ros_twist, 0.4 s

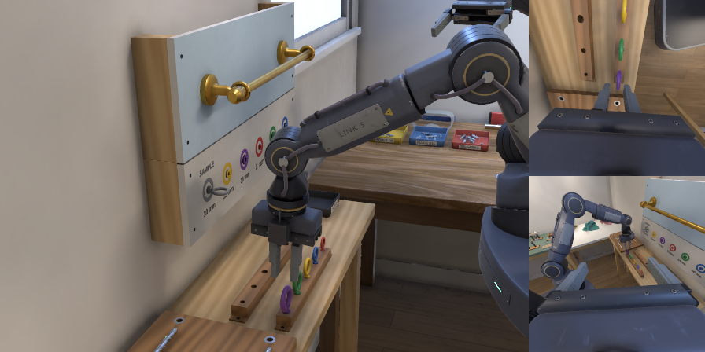R 223 -210 458, 54 77 -35, 82 -58 -2, 110. L 575 165 105, 4 -4 -100, -95 30 -5, 24. Camera 519 1079 638, 9 -93 -36, -100 -9 -3

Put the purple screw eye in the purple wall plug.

right_twist: {linear: {x: 0.000, y: 0.000, z: 0.000}, angular: {x: 0.00, y: 0.00, z: 0.00}}
right_gripper: {position: 0.110}
left_twist: {linear: {x: -0.002, y: 0.004, z: -0.012}, angular: {x: 0.07, y: 0.08, z: 0.05}}
left_gripper: {position: 0.024}
